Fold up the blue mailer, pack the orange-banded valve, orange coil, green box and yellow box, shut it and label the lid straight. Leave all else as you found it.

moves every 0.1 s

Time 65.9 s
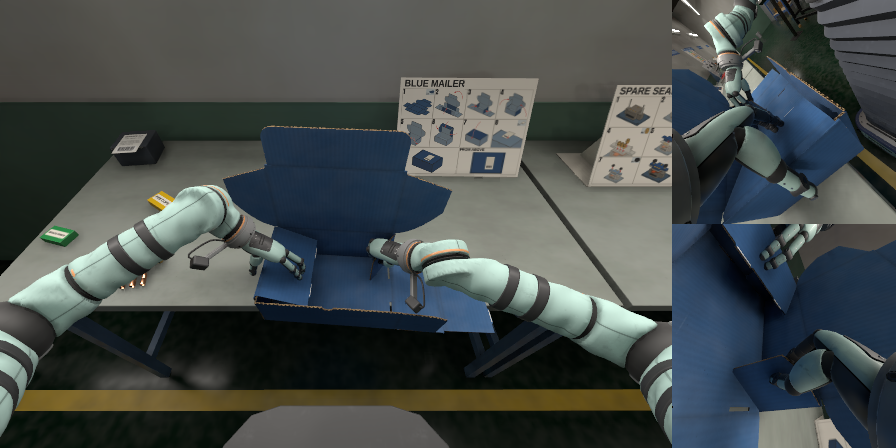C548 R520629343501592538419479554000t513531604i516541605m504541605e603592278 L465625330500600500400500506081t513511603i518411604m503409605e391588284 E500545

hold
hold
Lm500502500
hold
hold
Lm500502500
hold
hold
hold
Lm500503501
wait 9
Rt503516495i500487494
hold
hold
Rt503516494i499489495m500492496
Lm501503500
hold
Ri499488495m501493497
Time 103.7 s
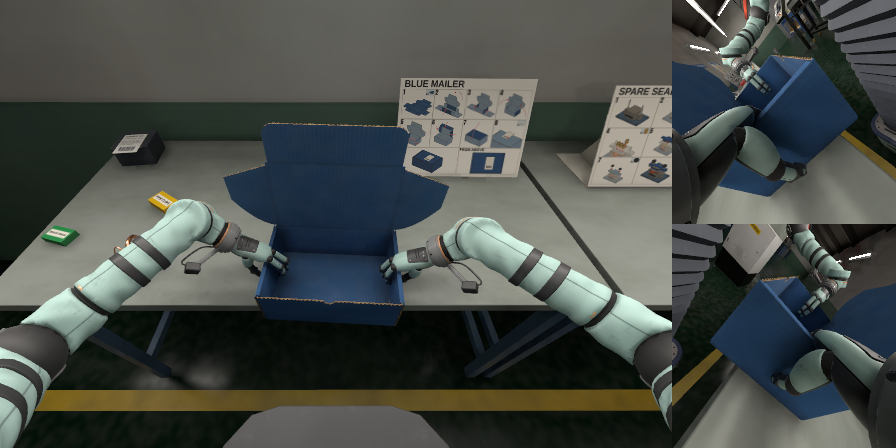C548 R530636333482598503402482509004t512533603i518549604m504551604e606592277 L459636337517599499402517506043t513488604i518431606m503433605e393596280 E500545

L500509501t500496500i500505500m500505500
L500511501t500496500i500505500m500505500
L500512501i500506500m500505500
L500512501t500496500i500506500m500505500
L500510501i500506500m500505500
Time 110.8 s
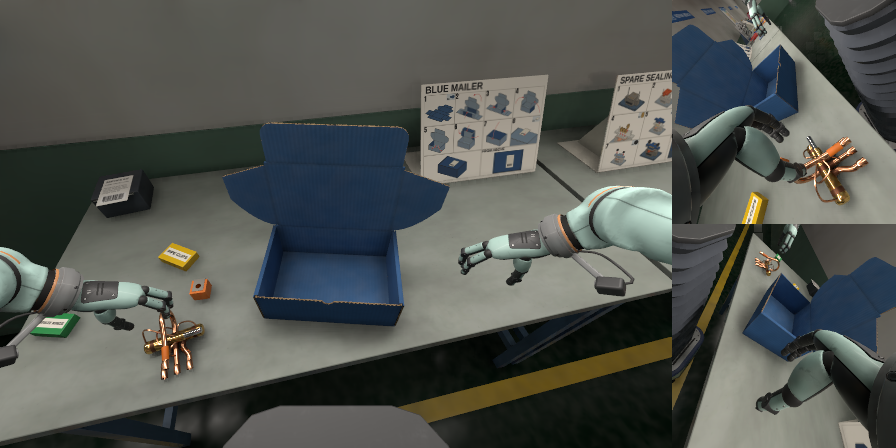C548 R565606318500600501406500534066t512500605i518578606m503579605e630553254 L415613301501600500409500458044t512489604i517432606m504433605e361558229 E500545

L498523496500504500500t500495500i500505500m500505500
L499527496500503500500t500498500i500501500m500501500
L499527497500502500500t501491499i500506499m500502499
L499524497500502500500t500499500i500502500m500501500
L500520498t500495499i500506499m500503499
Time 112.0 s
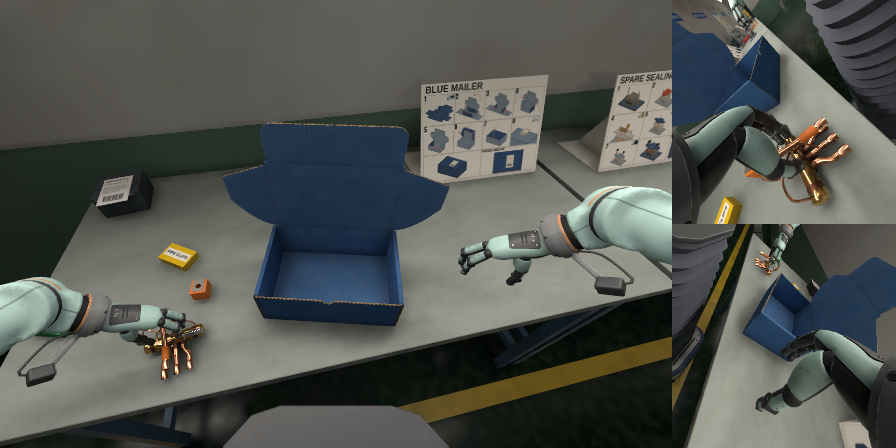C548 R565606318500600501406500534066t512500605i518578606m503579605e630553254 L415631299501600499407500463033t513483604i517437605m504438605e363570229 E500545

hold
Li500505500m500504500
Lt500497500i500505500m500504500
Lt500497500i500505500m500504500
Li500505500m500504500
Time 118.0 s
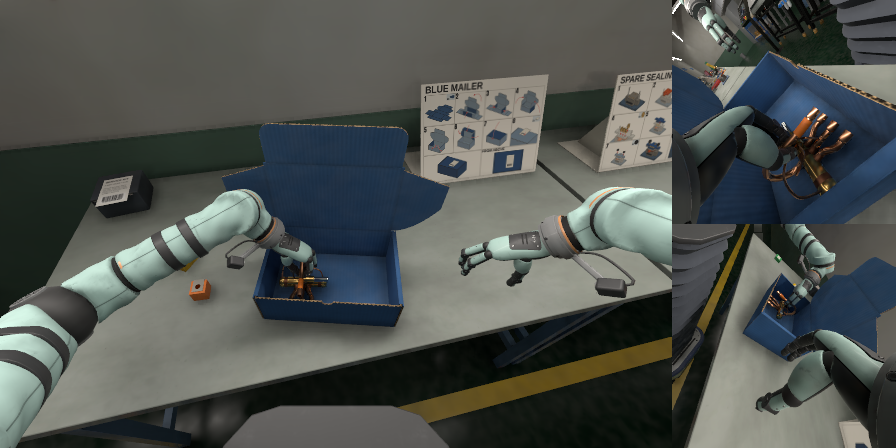C548 R565607318500600501406500534066t512500605i518578606m503579605e630553253 L477631334500600500400500507000t514466603i518454604m504458604e400590290 E500545

Lt499508501i501492501m499488501
Lt499517501i500484501m499483501
Lt499526500i500478500m500481500
Lt500524501i499480500m500483501
Lt500520501i499482500m501480501
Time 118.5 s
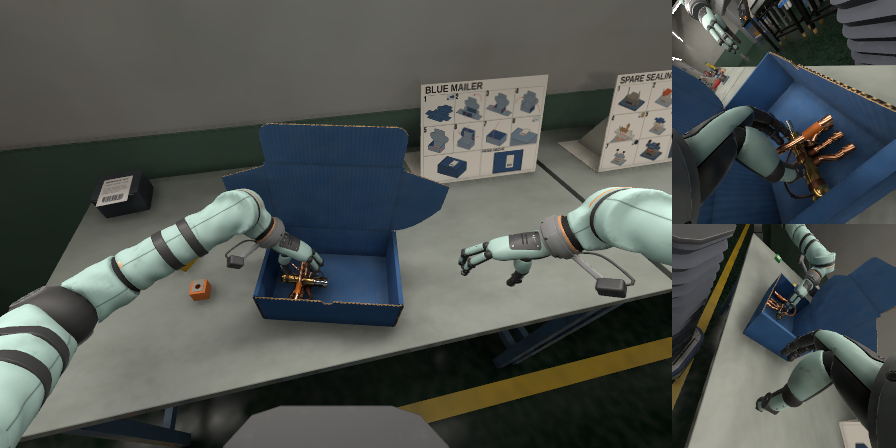C548 R565607318500600501406500534066t512500605i518578606m503579605e630553253 L477631334500600500400500507047t513492604i518430605m503435605e400590290 E500545

Lm500484500
Lm500489500
Lm500496500
hold
hold
L500497499
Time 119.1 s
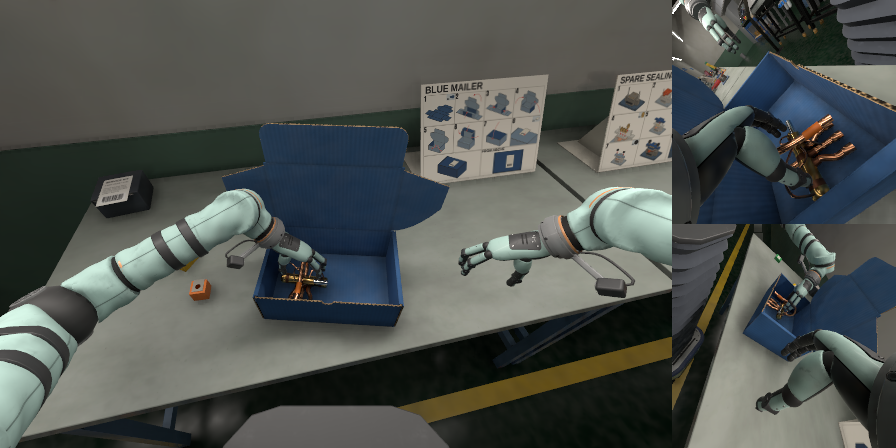C548 R565607318500600501406500534066t512500605i518578606m503579605e630553253 L477631334500600500400500507066t513500605i518422605m503422605e400590290 E500545

L500496499
L499495499
L499491499
L499483499
L499471499
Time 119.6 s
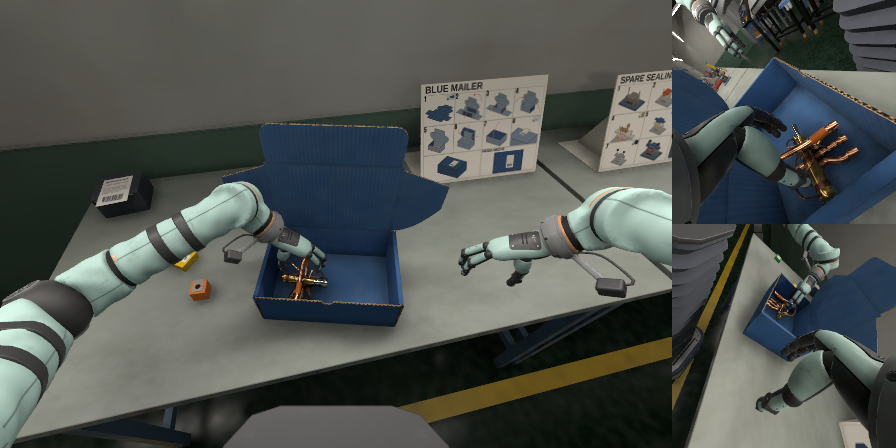C548 R565607318500600501406500534066t512500605i518578606m503579605e630553253 L477625334500600500400500507066t513500605i518422605m503422605e399588291 E500545

L494463499
L483463498500498500500
L470471497500497500500
L457486496499496500500
L448499495499495500500e469496472
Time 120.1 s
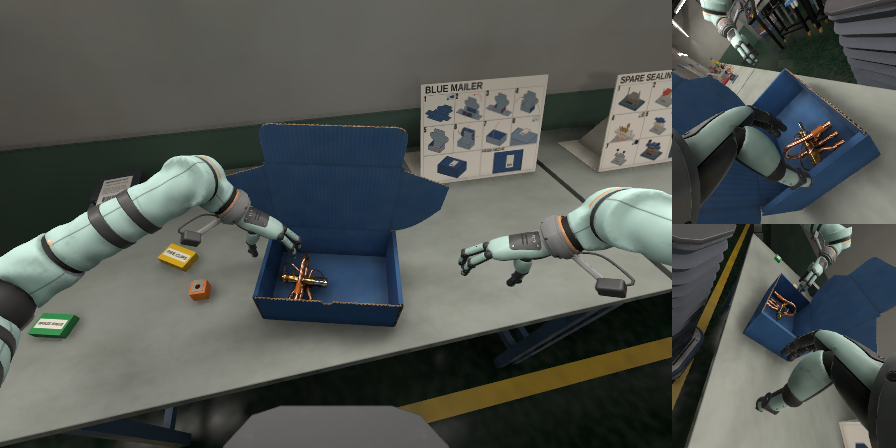C548 R565607318500600501406500534066t512500605i518578606m503579605e630553253 L462611333500600500400500501066t513500605i518422605m503422605e388577289 E500545

L445503494500495500500
L446504495500495500500
L447504495499495500500
L447505495499495500500
L447509495500494501500
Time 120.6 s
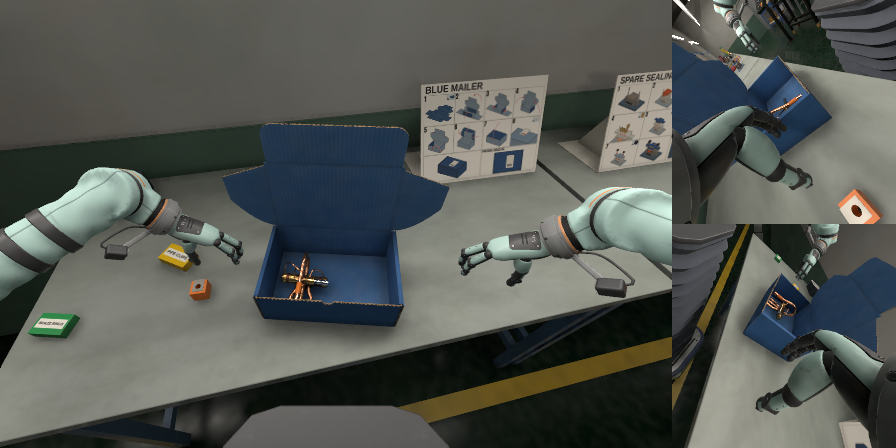C548 R565607318500600501406500534066t512500605i518578606m503579605e630553253 L433615331501600500400501491066t513500605i518422605m503422605e373574271 E500545

L452515495500494501500
L462522495500495500500
L474522497500497501500
L487512498
hold
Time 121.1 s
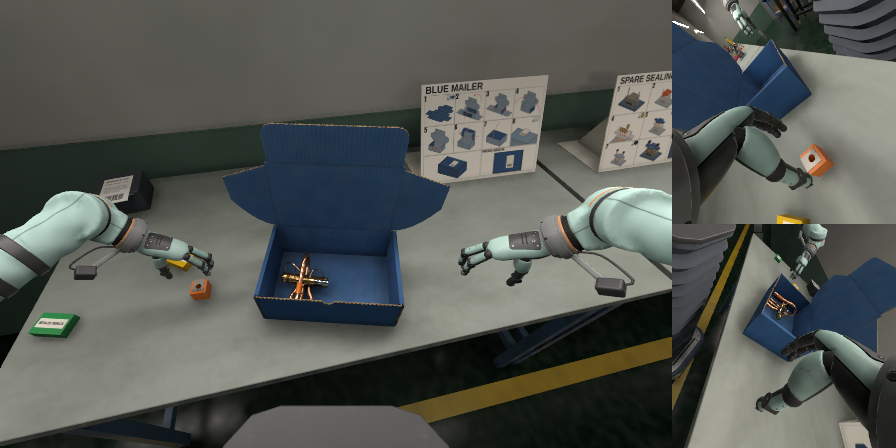C548 R565606318500600501406500534066t512500605i518578606m503579605e630553253 L418624330501600500401501485066t513500605i518422605m503422605e370575262 E500545

hold
hold
hold
L500510499i500501500m500501500
L499523498500499500500t500497500i500505500m500505500
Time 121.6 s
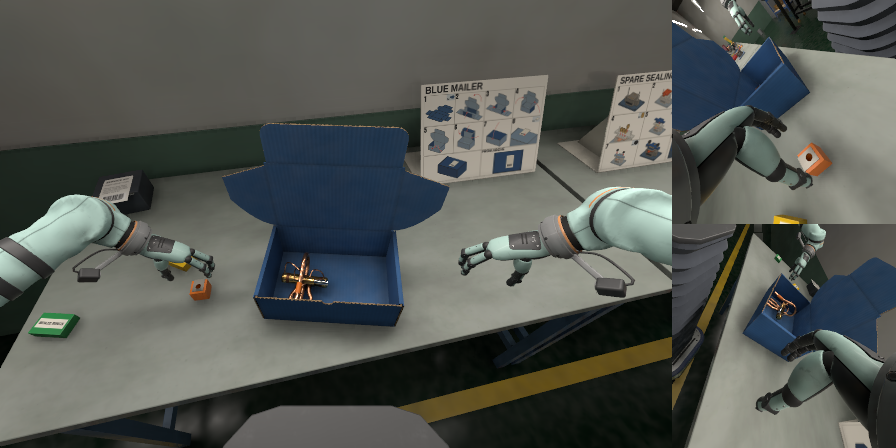C548 R565607318500600501406500534066t512500605i518578606m503579605e630553253 L418627330500600500401500485066t513500605i518422605m503422605e370575262 E500545

L499528498
L500527498i500504500m500505500
L500524498t500497500i500502500m500502500
L500520498
L500511499t500497500
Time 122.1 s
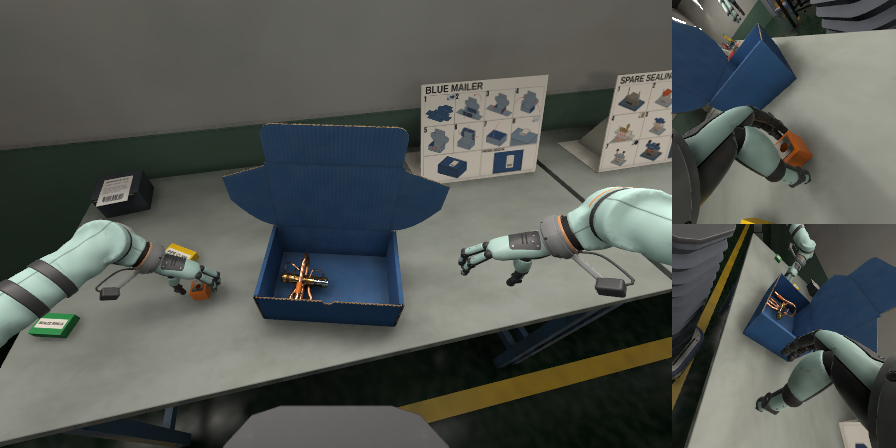C548 R565606318500600501406500534066t512500605i518578606m503579605e630553253 L418641329500600500401500484056t513496605i518427605m503427605e373584260 E500545

Lt500501500i500501500m500501500
L500499499t500493500i500506500m500504500
Lt500501500i500501500m500501500
Lt500495500i500504500m500502500
Lt500500499i500503500m500504500
Lt500498500i500505500m500505500
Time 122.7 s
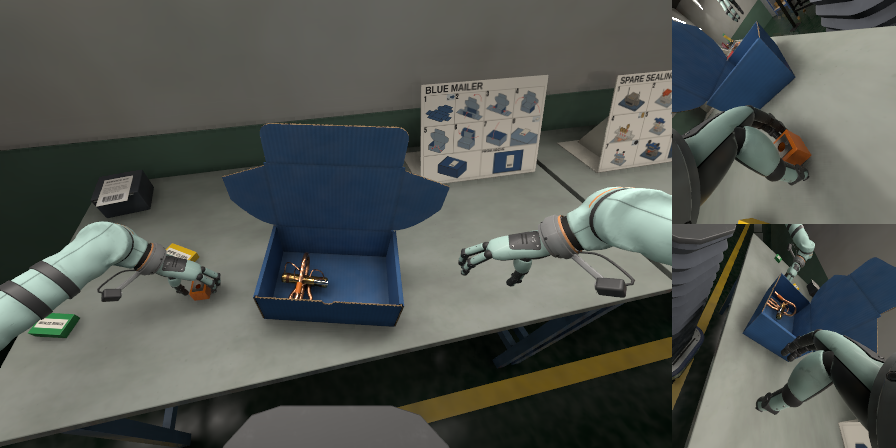C548 R565607318500600501406500534066t512500605i518578606m503579605e630553253 L418641329500600500401500484049t513492605i518432605m503430606e373584260 E500545

Lt500497500i500505500m500505500
Lt500495500i500505500m500506500
Li500505500m500505500
Lt500496500i500506500m500506500
Lt500495500i500506500m500506500
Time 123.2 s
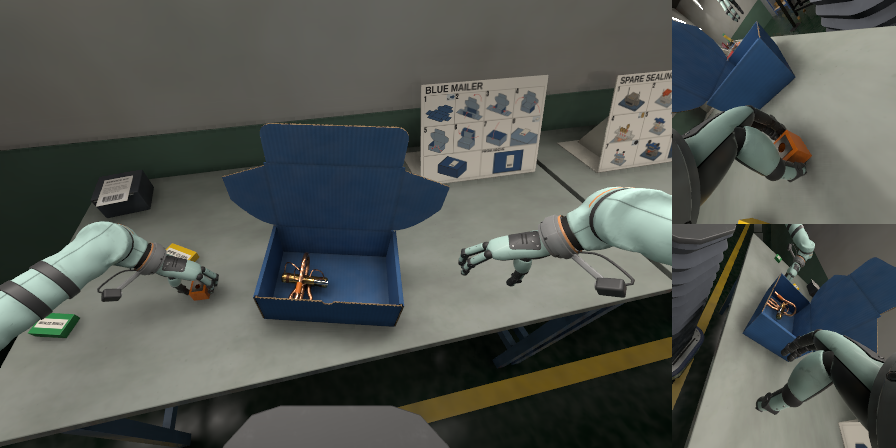C548 R565607318500600501406500534066t512500605i518578606m503579605e630553253 L418641329500600500401500484036t513488605i517439606m503438606e373584260 E500545

Li500506500m500506500
Lt500495500i500506500m500506500
Lt500496499i500503499m500501499
Lt500490498i500505498m500502498
Lt501485497i500507497m500503498
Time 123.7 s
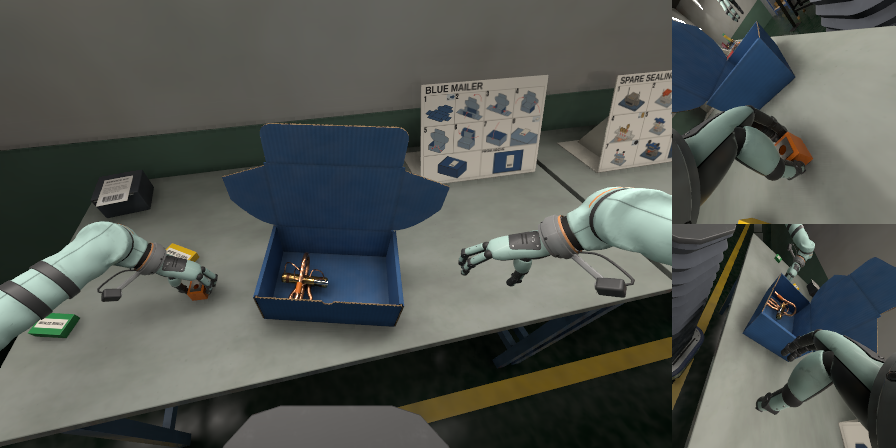C548 R565607318500600501406500534066t512500605i518578606m503579605e630553253 L418641329500600500401500484030t513485604i518443605m503442605e373584260 E500545

Lt501485497i500508497
L500495499i500509498m500506499
L500481499
L500465499
L501454499
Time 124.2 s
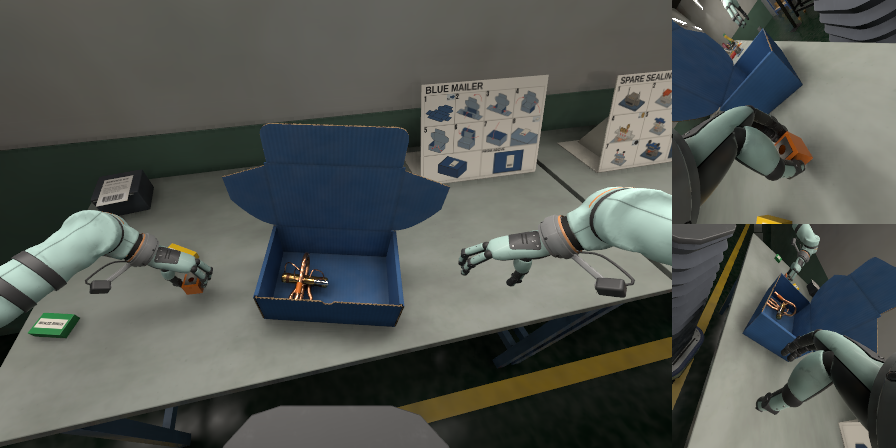C548 R565606318500600501406500534066t512500605i518578606m503579605e630553253 L418631329500600500401500484029t513484604i518443605m503442606e371580260 E500545

L502449500
L509450503
L519455507
L532469512
L542483515500499499500
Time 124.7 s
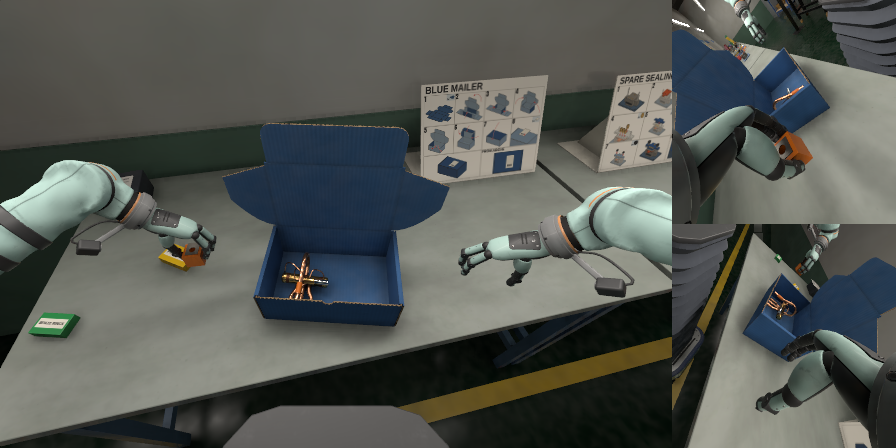C548 R565606318500600501406500534066t512500605i518578606m503579605e630553253 L429610334500600500401500484029t513484604i518443605m503442606e370569267 E500545

L547490515
L550494512
L551496509
L551497507500499500500
L551498506e529512528
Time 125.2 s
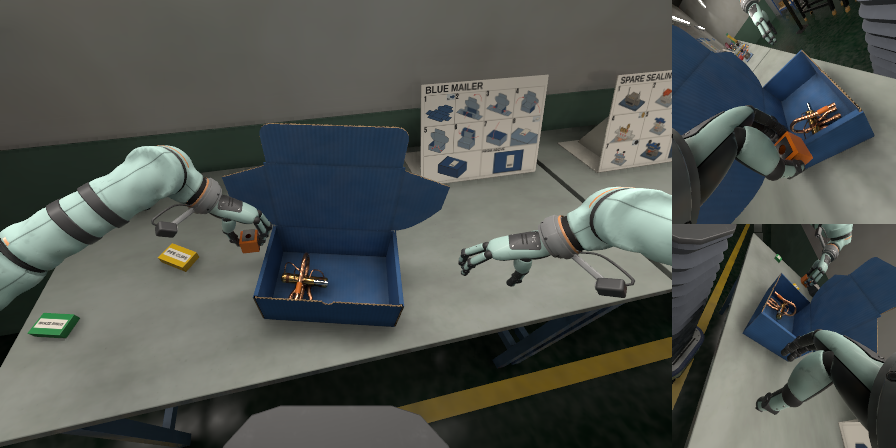C548 R565606318500600501406500534066t512500605i518578606m503579605e630553253 L456608340500600499402500483029t513484604i518443605m503442606e382573284 E500545

L551498506501499499500
L551498507
L551498507
L550499507
L550499507501499499500
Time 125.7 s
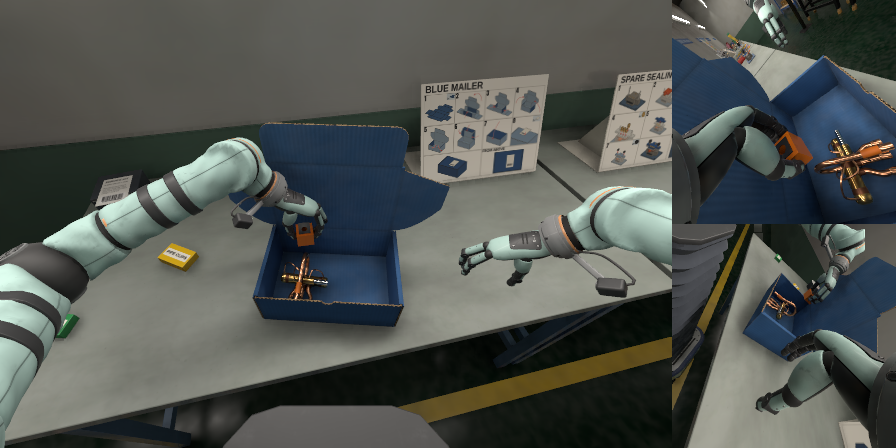C548 R565606318500600501406500534066t512500605i518578606m503579605e630553253 L484608344500600499402500482029t513484604i518443605m503442606e401576298 E500545

L548504506
L541511505501499500500
L525524503
L508536500
L500541499
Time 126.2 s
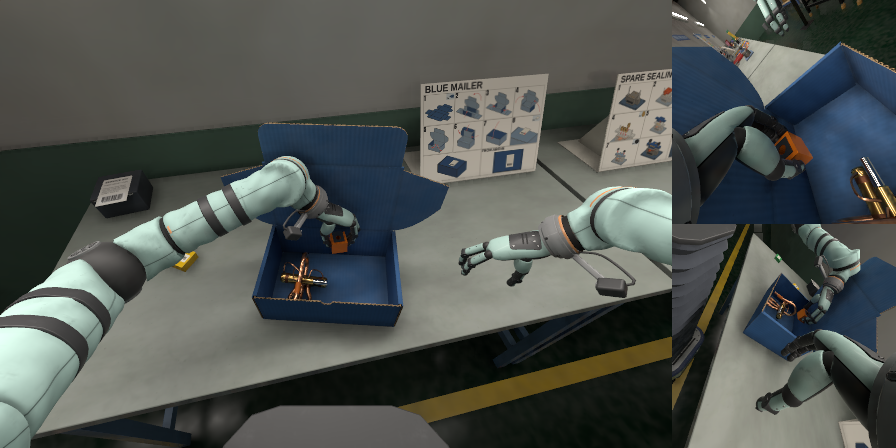C548 R565606318500600501406500534066t512500605i518578606m503579605e629553253 L499621346500600500402500481029t513484604i518443605m503442606e415582303 E500545

L498541498
L498537498
L499530499
L500521499
L499515499
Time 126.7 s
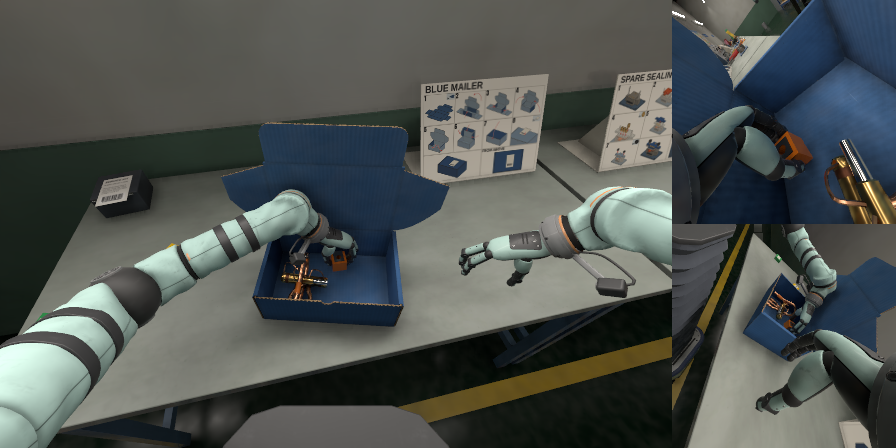C548 R565606318500600501406500534066t512500605i518578606m503579605e629553253 L499638346500600500402500481029t513484604i518443605m503442606e419591298 E500545

L499507499
hold
hold
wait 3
L498498499
hold
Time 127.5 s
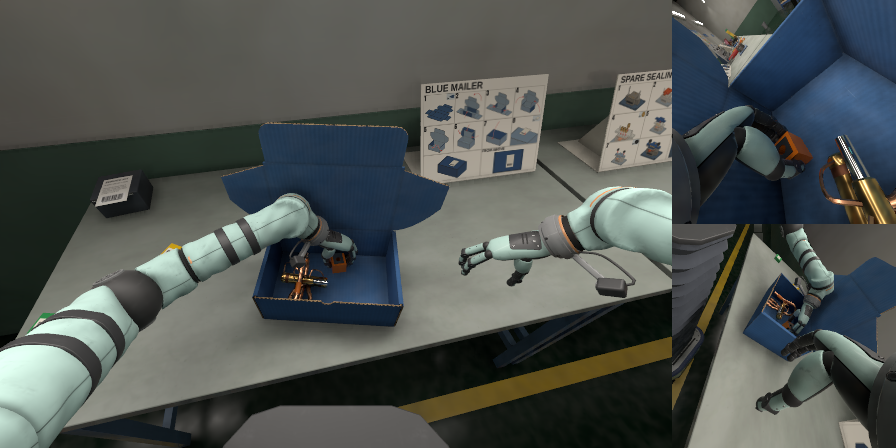C548 R565606318500600501406500534066t512500605i518578606m503579605e629553253 L499639346500600500402500481029t513484604i518443605m503442606e419592298 E500545

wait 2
Lt501493499i499505499m500503499
L499497499t500499500i500501500m500501500
L499494499t500501500i500499500m500499500
L499489499t500501500i500498500m500498500
L499476499t500502500i500497500m500497500
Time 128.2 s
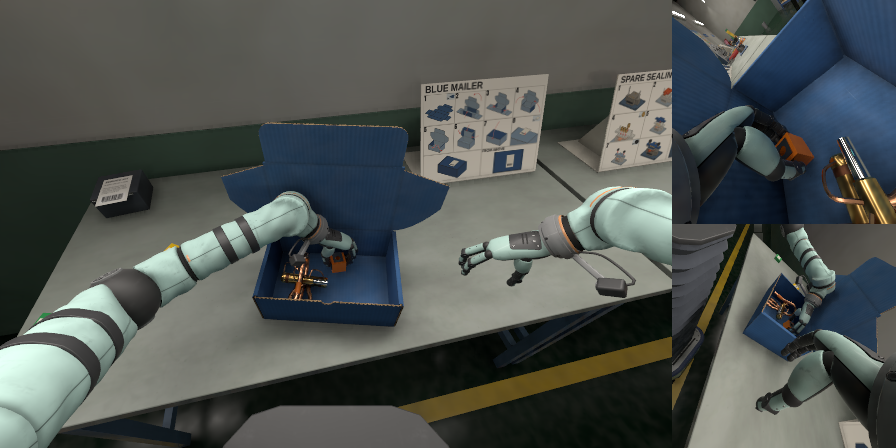C548 R565606318500600501406500534066t512500605i518578606m503579605e630553253 L499637346500600500402500481033t513487604i518441606m503441606e419591298 E500545

L499463499t500502500i500497500m500497500
L499454499t500508500i500490500m500489500
L497451498499499500500t500512500i500485500m500485499e494479510
L486457496499497500500t500516500i500482500m500483499
L473467493500494500500t500514500i500484500m500485500
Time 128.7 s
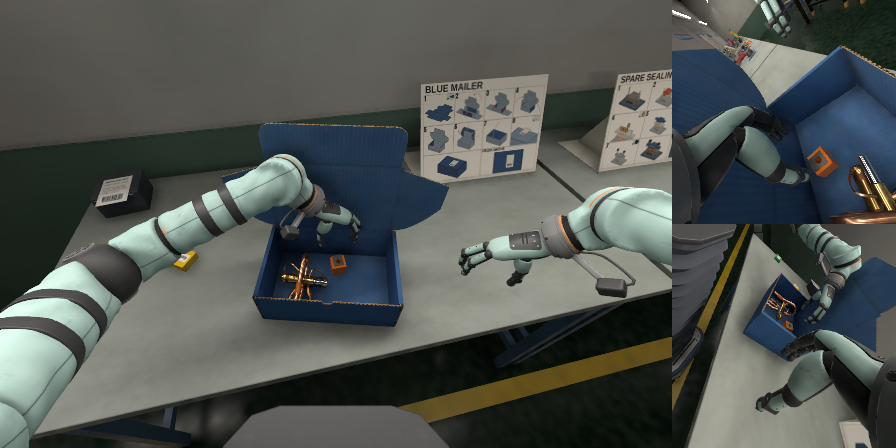C548 R565607318500600501406500534066t512500605i518578606m503579605e629553253 L496615346500600500402500479059t513498605i518426606m503426605e413581302 E500545

L461482490500491499500t500508500m500490500
R498498499500500500500 L452495488499489499500t500502500
L449501487499488500500
L449501487499488500500
L449501487499488500500
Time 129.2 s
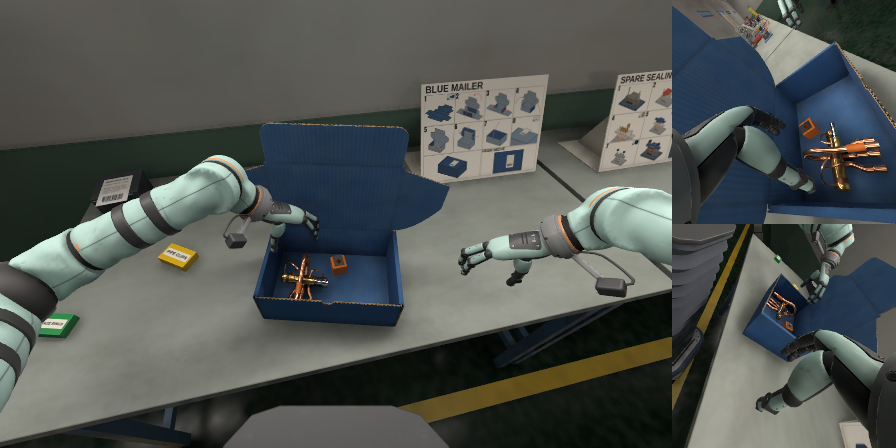C548 R565606318500600501406499534066t512500605i518578606m503579605e630553253 L472611340501600500409501459076t513505605i518416606m503416606e391578291 E500545

L448502487499488501500
L449502487499488501500e467492464
L449501487500488500500
L449502487500488500500
L449502487499488500500
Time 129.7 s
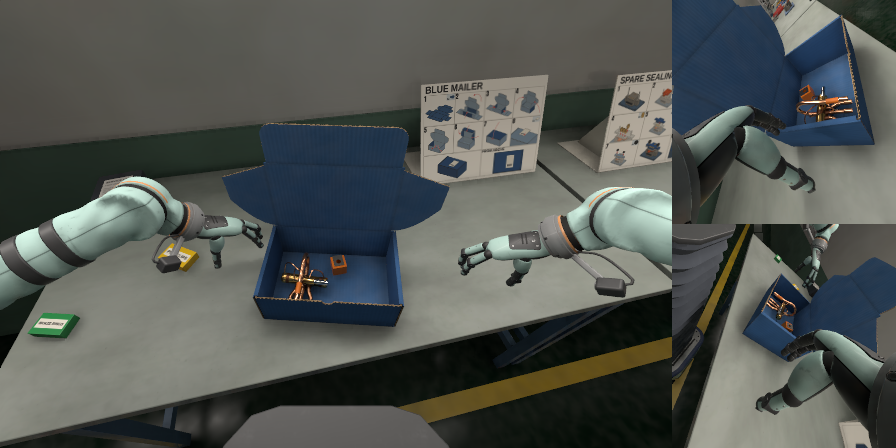C548 R565607318500600501406499534066t512500605i518578606m503579605e630553253 L445612334501600501420501439076t513505605i518416606m503416605e372572270 E500545

L449501487499488501500
L450501487500488501500
L450501487500488500500
L450501487499488500500
L450501487499489501500e492468469
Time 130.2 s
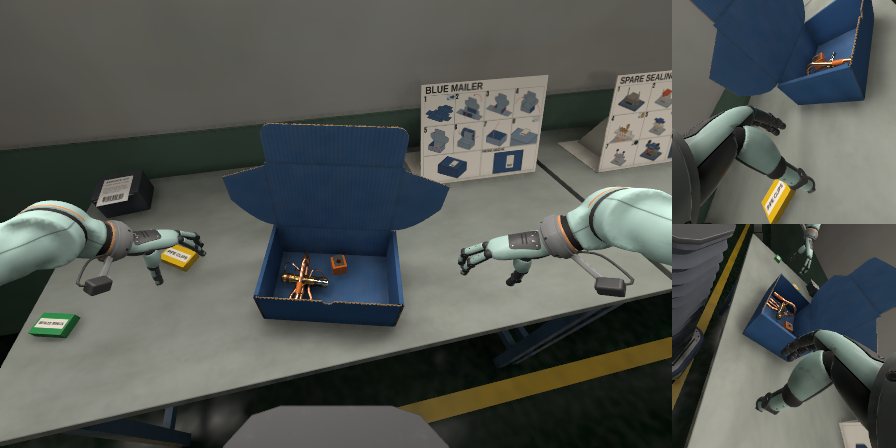C548 R565607318500600501406499534066t512500605i518578606m503579605e630553253 L417613327501600500436501423076t513505605i518416606m503416605e362556249 E500545

Re500501500 L450500488500489501500e496466473
L451501487500488501500
L451501487500488500500
L452500488500488500500e504468486
L454500488499489501500e501492482
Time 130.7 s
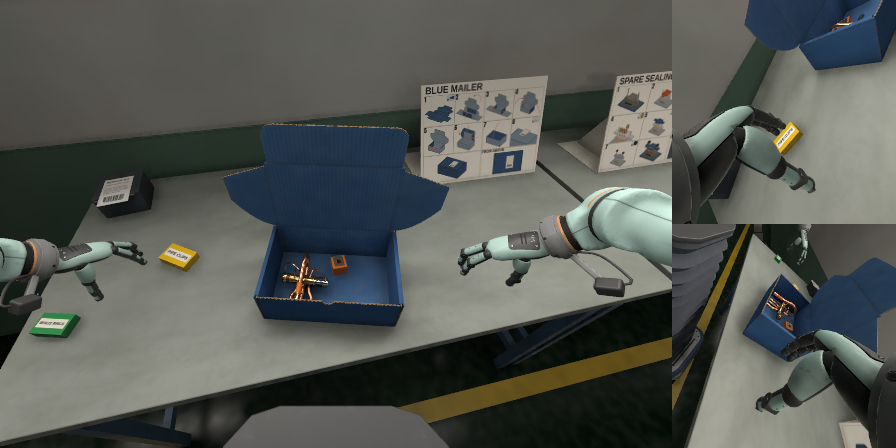C548 R565607318500600501406499534066t512500605i518578606m503579605e630554254 L390614321501600501455501411076t513505605i518416606m503416605e362537238 E500545

L453501487499489501500
L450501486500488501500
R500498498 L450502486500487500500
L450502486499487500500
L451507486499487501500
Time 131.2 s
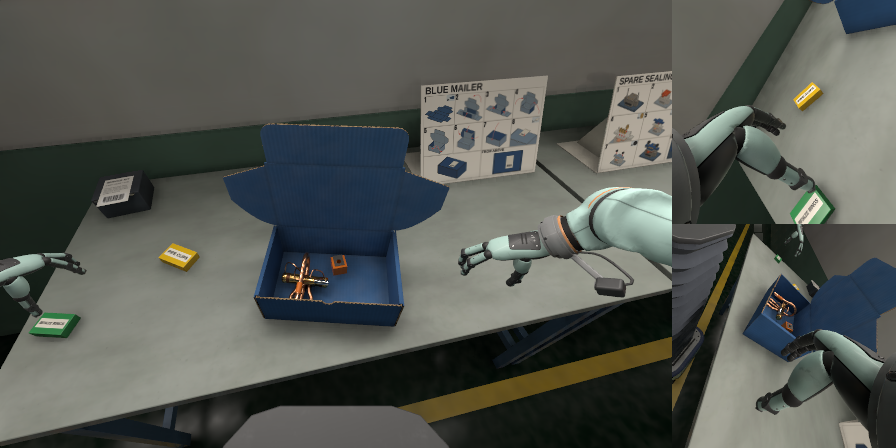C548 R565607318500600501406500534066t512500605i518578606m503579605e630553254 L363615315502600500476501403076t513505605i518416606m503416605e362545225 E500545

L454514487499487501500e500512494
L463521490500488501500e500511498
L473526492500490501500
L485520494499494501500
L495508497
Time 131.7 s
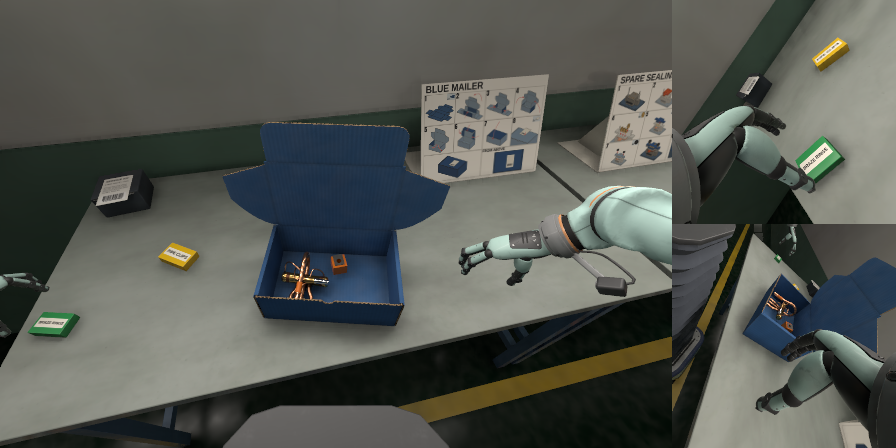C548 R565606318500600501406500534066t512500605i518578606m503579605e630553253 L345625310501600500495500400076t513505605i518416606m503416605e362552223 E500545

hold
hold
hold
hold
hold
L502499499
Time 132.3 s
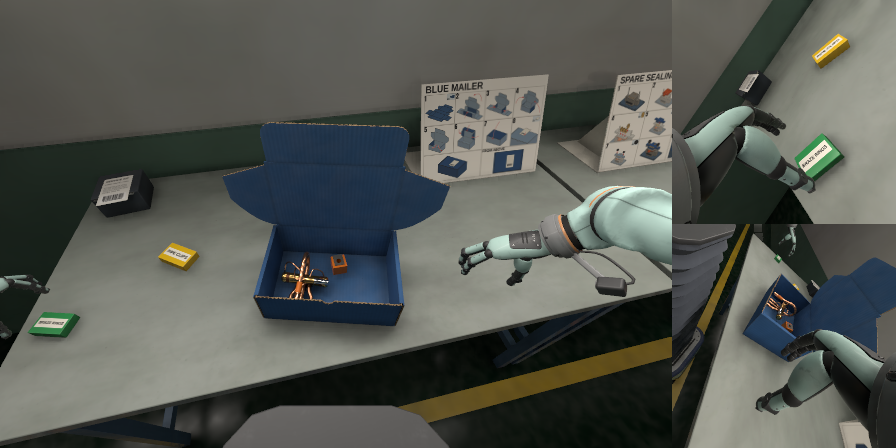C548 R565606318500600501406500534066t512500605i518578606m503579605e630553254 L345626310500600499495500400076t513505605i518416606m503416605e361552224 E500545

hold
L501498499
hold
hold
L502510499t500497500i500503500m500504500
L503522500501501500500t500496500i500504500
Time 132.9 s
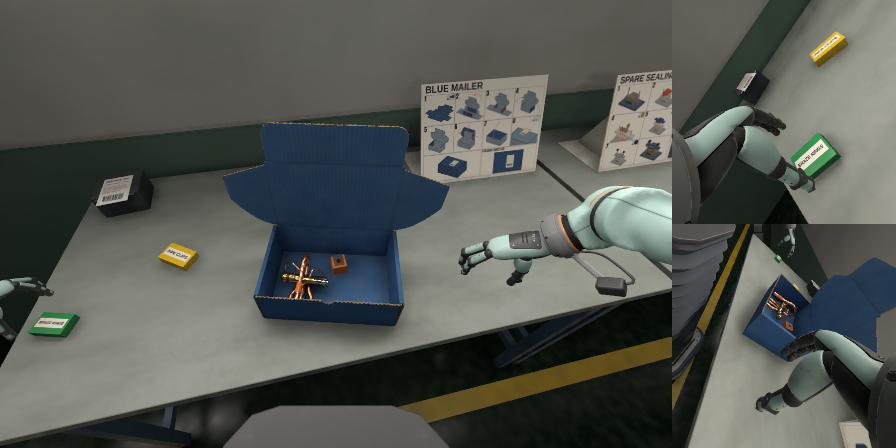C548 R565606318500600501406500534066t512500605i518578606m503579605e630553254 L346629310500600500495500400073t513503605i518418606m503418605e361553224 E500545

L503527500m500504500
L503527500500501500500t500497500i500503500m500503500
L502524500t500494501i500503501
L501520499t499500500i500500499
L501511499t500496500i500502500m500502500
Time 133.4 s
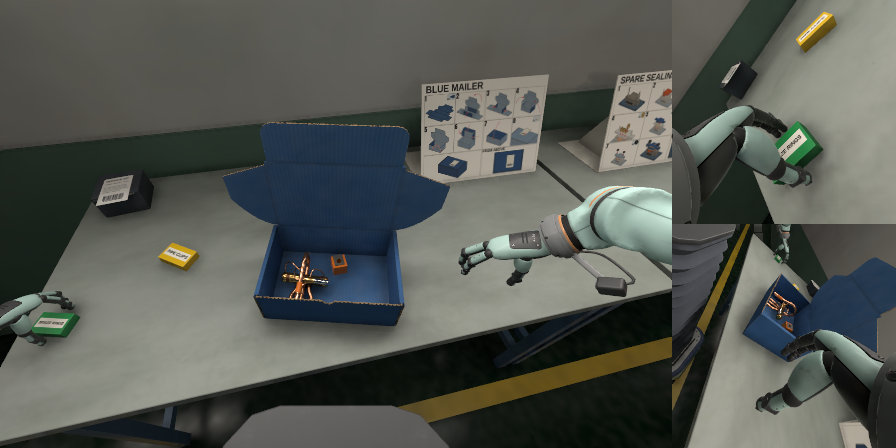C548 R565606318500600501406500534066t512500605i518578606m503579605e630553253 L347643310501600500494500400064t513498605i518422606m503422605e363566226 E500545

Lt500486500i500508500m500505500
Lt500502499i500500499m501500500
Lt500504499i500498499m500499500
hold
Li500498500
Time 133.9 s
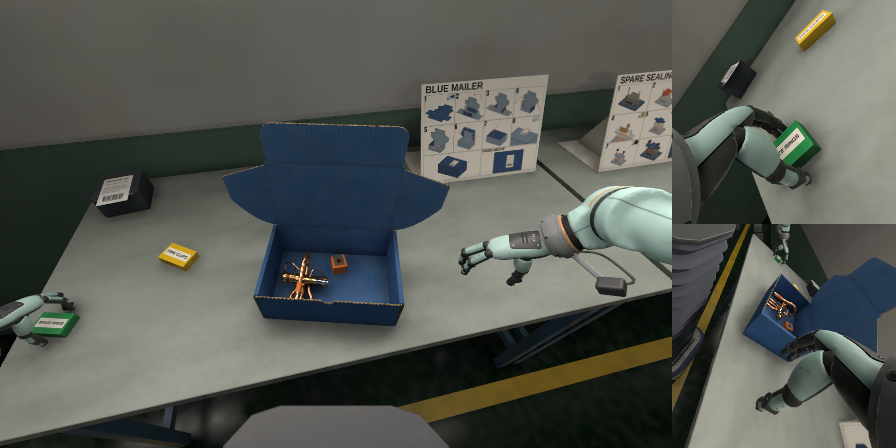C548 R565606318500600501406500534066t512500605i518578606m503579605e630553253 L347643310500600500494500400064t513499604i518422605m503422605e363566226 E500545

L500498499
L500497499t500501500
hold
L500498499
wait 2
Lt500495500i500506500m500505500
hold
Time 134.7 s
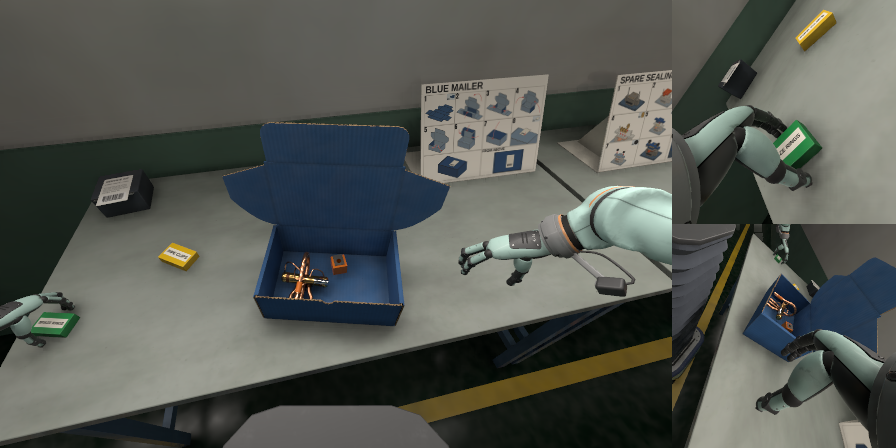C548 R565606318500600501406500534066t512500605i518578606m503579605e630553254 L346643310500600500494500400063t513499604i518423605m503423605e363566226 E500545

Lt500495500m500505500
Lt500495500i500505500m500505500
Lt500495500i500505500m500505500
Lt500495500i500505500m500505500
Lt500495500i500505500m500505500
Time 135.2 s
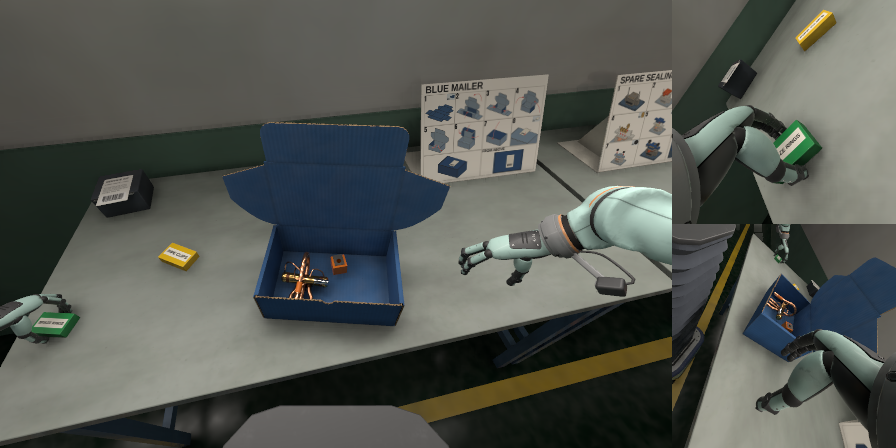C548 R565606318500600501406500534066t512500605i518578606m503579605e630553254 L346643310500600500494500400047t513491604i518432605m503431606e363566226 E500545

Lt500495500i500505500m500505500
Lt500496500i500505500m500506500
Lt500499500i500501500m500501500
Lt500494499i500503499m500501499
Lt500488499i500506499m500502499
Lt501485498i500508499m500504499
